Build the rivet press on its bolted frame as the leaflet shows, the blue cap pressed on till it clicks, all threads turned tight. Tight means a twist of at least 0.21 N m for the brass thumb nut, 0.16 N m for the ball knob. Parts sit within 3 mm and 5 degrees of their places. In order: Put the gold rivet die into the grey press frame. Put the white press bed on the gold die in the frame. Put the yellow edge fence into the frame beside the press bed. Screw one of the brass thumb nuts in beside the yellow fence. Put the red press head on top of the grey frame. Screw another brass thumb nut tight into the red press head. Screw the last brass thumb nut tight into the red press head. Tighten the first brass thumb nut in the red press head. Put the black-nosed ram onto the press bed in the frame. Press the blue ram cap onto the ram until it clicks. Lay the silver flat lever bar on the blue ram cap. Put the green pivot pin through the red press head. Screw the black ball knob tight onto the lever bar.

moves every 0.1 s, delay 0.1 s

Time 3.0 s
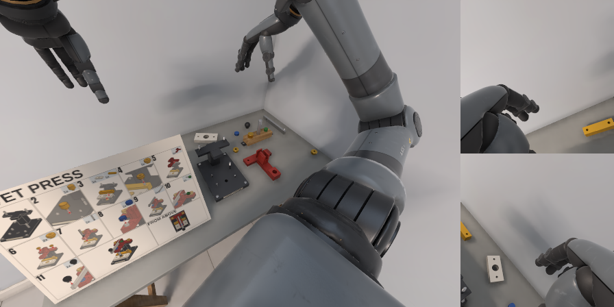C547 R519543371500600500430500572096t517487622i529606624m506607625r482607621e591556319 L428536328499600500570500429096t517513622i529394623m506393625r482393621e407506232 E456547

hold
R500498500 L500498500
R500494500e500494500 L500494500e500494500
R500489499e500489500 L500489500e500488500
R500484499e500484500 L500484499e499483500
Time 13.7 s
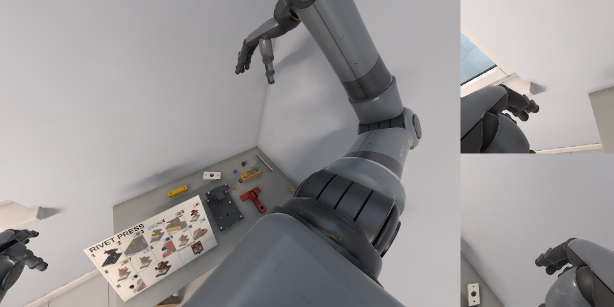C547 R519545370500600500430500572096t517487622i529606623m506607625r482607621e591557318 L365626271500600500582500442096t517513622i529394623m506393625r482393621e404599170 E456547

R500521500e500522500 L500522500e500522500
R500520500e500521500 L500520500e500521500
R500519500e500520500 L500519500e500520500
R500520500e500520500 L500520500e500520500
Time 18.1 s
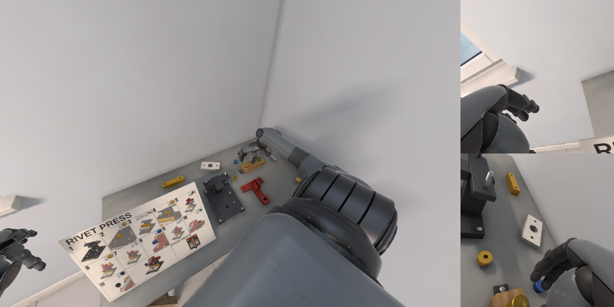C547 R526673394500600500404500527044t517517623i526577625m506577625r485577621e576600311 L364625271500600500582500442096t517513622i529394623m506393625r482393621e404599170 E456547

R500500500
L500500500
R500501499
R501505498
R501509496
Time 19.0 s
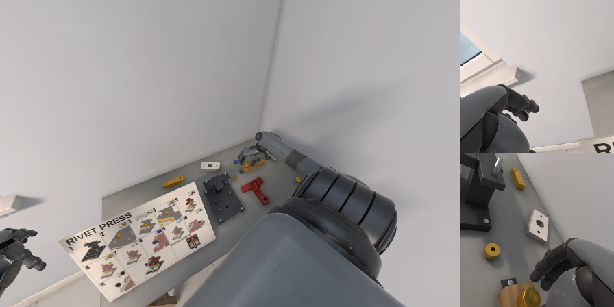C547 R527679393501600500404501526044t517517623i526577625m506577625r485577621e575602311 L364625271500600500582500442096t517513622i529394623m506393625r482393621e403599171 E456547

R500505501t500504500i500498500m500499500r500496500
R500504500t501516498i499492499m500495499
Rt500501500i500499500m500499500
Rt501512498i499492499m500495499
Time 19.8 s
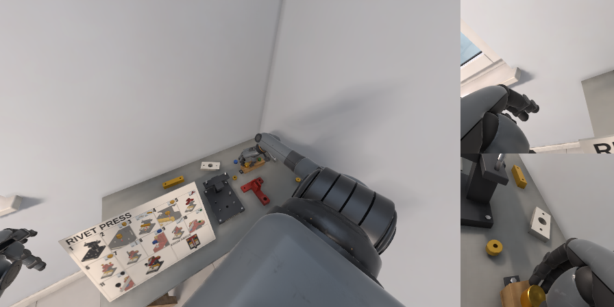C547 R527681393501600500404501526027t517526623i525569625m506570625r485570621e573602311 L364625271500600500582500442096t517513622i529394623m506393625r482393621e403599171 E456547

Ri500501500m500495500r500494500
Rt501508499i500496499m500498499r501494500
Rt502523494i499488497m500495498
Rt504535487i498481494m500492496
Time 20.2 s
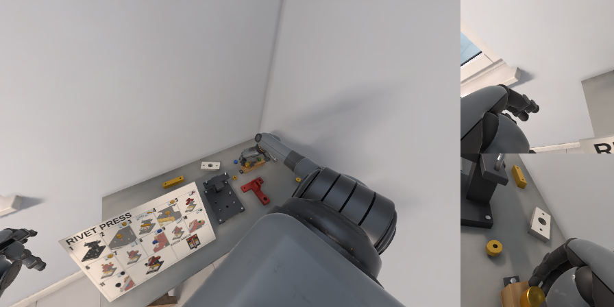C547 R527681393501600500404501526023t517527623i525567624m506566624r486564621e573602311 L364625271500600500582500442096t517513622i529394623m506393625r482393621e404599171 E456547

Rt504533486i498480493m500490496
Rt505533486i498477492m500488496r500498500
Rm500487495
Rt505530487r500498500
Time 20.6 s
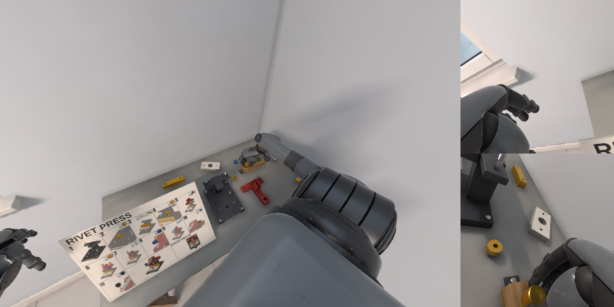C547 R527681393501600500404501526019t516531622i525566625m506566624r486562621e573602311 L364625271500600500582500442096t517513622i529394623m506393625r482393621e403599171 E456547

Rt505528489i498480493m500489496
Rt504524491i499483494m500490496
Rt504521493i499485495m500491497
Rt503518494i499487496m500492497
R500497500t503516495
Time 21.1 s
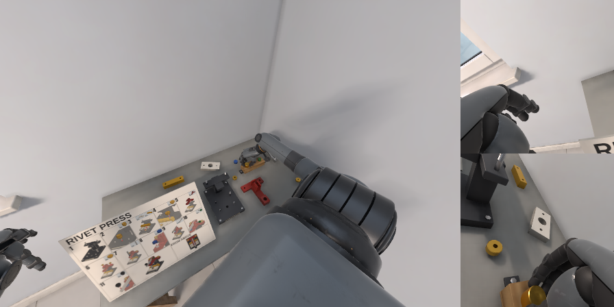C547 R527681393501600500404501526019t516530623i525566625m506566624r486560621e573602311 L364625271500600500582500442096t517513622i529394623m506393625r482393621e404599171 E456547

R500493500t503516495m500493498
R500489500
R500487499t503517495
R498482495500499500500
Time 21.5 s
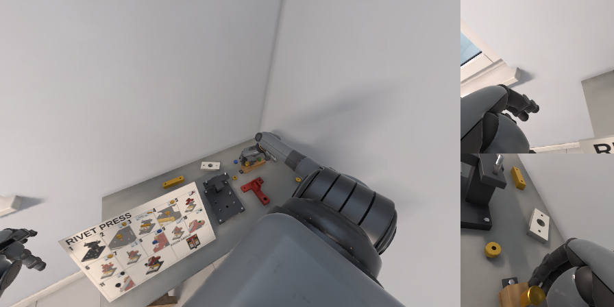C547 R527679393501600500404501526020t517529623i525566625m506565625r486560621e575602311 L364625271500600500582500442096t517513622i529394623m506393625r482393621e404599170 E456547

R496477490500497500500t503519494i499486496
R491474481500496500500
R487476471500495500500
R483479462499493500500
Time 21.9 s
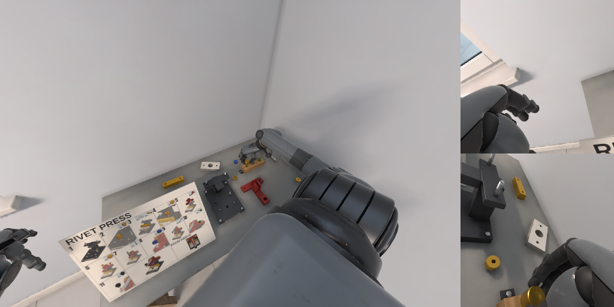C547 R525670389501600500403501523020t517529623i525566625m506565625r486560621e580599307 L364625271500600500582500442096t517513622i529394623m506393625r482393621e403599170 E456547

R481482457499492500500
R479486455499491500500t502518495i499487496
R479488454500490500500
R479489454500490500500
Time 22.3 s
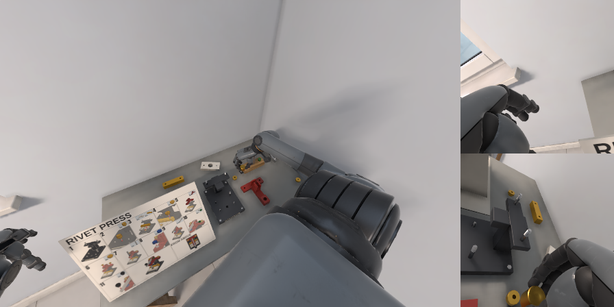C547 R517661371501600500401501512020t517529623i525566625m506565625r486560621e588597300 L364625271500600500582500442096t517513622i529394623m506393625r482393621e403599171 E456547

R479490453499489501500
R479491453499489501500t503517495i499488496
R479494454499490500500
R480505456499490500500t503516495m500494498
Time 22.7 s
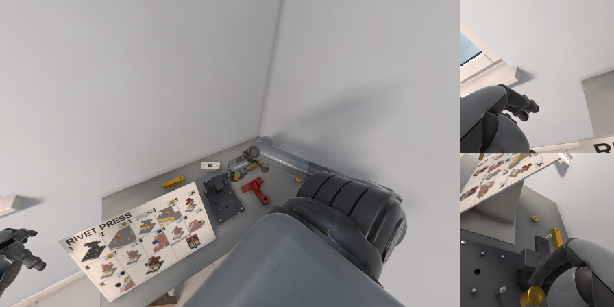C547 R507657351500600500400500496020t516529623i525566625m506565625r486560621e593595294 L364625271500600500582500442096t517513622i529394623m506393625r482393621e403599171 E456547

R481517459500491500500
R486530470500492500500
R492538481500493500500t503517495
R496538491500494500500t503518494
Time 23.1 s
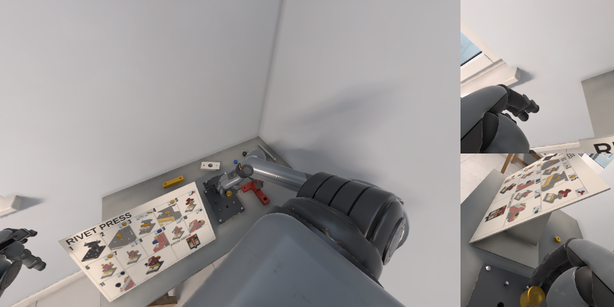C547 R499663334501600500402501482020t517529623i525565625m506565625r486560621e592597291 L364625271500600500582500442096t517513622i529394623m506393625r482393621e404599171 E456547

R499532497500495500500t503519494i499487496
R500524500
R500518500500499500500
R500509500500499500500
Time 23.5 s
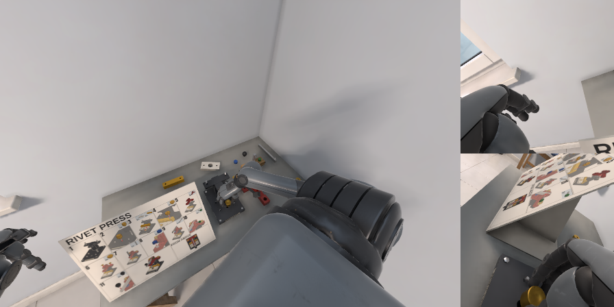C547 R498678331501600500403501475020t517529623i525565625m506565625r486560621e588602292 L364625271500600500582500442096t517513622i529394623m506393625r482393621e404599170 E456547

hold
hold
R498500500499500499500
R496501500
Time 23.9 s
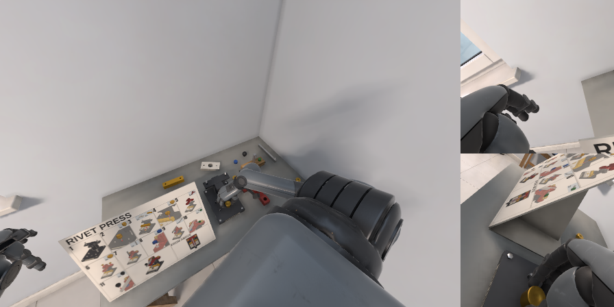C547 R498680331501600500403501475020t517529623i525565625m506565625r486560621e587602292 L364625271500600500582500442096t517513622i529394623m506393625r482393621e403599171 E456547

R497502500499500499500
R499502500
hold
R501501500
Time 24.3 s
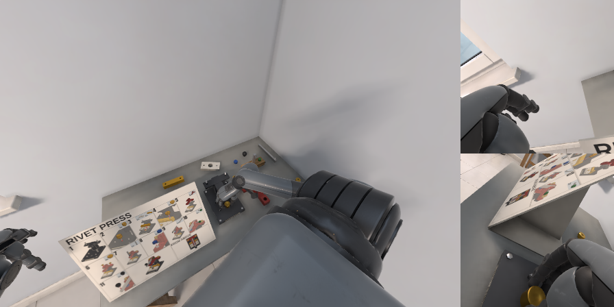C547 R497681331503600499403502474020t517529623i525565625m506565625r486560621e586603293 L365625271500600500582500442096t517513622i529394623m506393625r482393621e404599171 E456547

R500501501
hold
R499500500
R499500498
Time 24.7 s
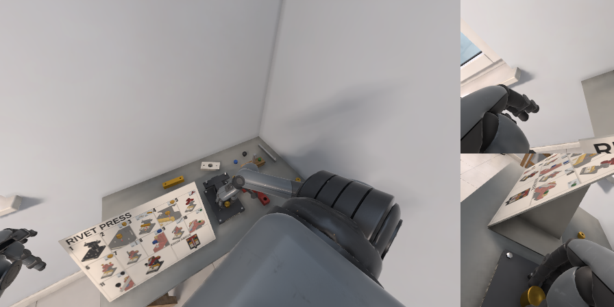C547 R497682332502600499403502474020t517529623i525565625m506565625r486560621e586603294 L364625271500600500582500442096t517513622i529394623m506393625r482393621e404599171 E456547

R500500498
R501500499
R502500500
R502501501
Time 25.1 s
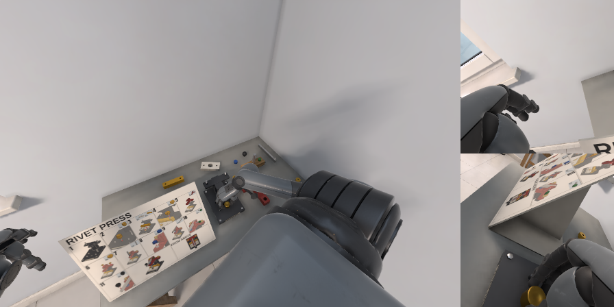C547 R497682331502600499403502474020t517529623i525565625m506565625r486560621e586603293 L364625271500600500582500442096t517513622i529394623m506393625r482393621e403599171 E456547

R501503500
R500504500
R499505500
R500504500
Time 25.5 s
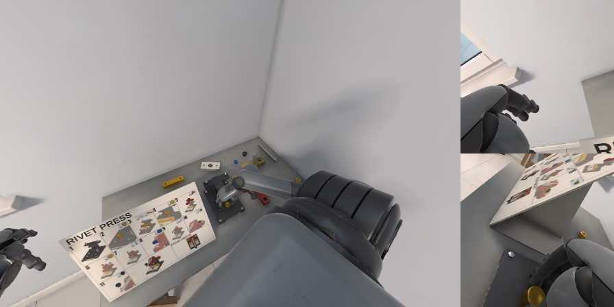C547 R497683331503600499403502475020t517529623i525565625m506565625r486560621e585604293 L365625271500600500582500442096t517513622i529394623m506393625r482393621e404599171 E456547

R500502500
R500501500
R500501500
hold
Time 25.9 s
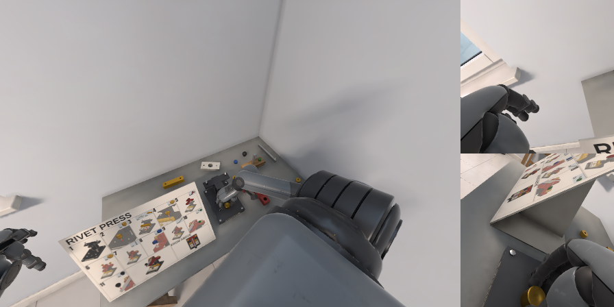C547 R497684331502600499403502474020t517529623i525565625m506565625r486560621e585604293 L364625271500600500582500442096t517513622i529394623m506393625r482393621e404599171 E456547

hold
Rt501509498i499493498m500497499
Rt500499500i500499500m500499500
Ri500501500m500501500r500501500
Rt500499500i500502500m500502500r500502500
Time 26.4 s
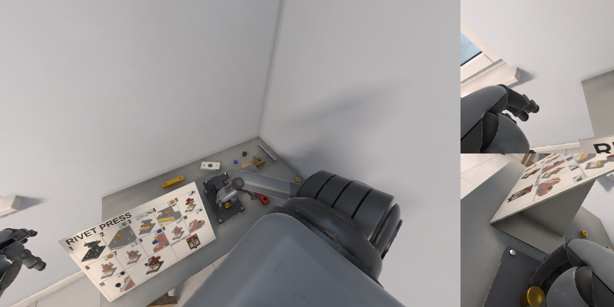C547 R497684331502600499403502474022t517527624i525566625m506565625r486560621e585604293 L364625271500600500582500442096t517513622i529394623m506393625r482393621e403599171 E456547

Rt500499500i500502500m500503500r500503500
Rt500498500i500503500m500503500r500504500
Rt500494500i501506500m500507500r499510500
Ri500505500m500505500r499510500
hold
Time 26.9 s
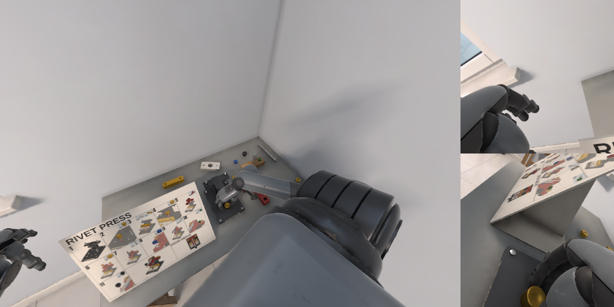C547 R497684331502600499403502474034t517522624i526572625m506572625r485570621e585604293 L364625271500600500582500442096t517513622i529394623m506393625r482393621e403599171 E456547

hold
hold
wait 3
R500497500
R500493500t500498500i500502500m500503500r500503500
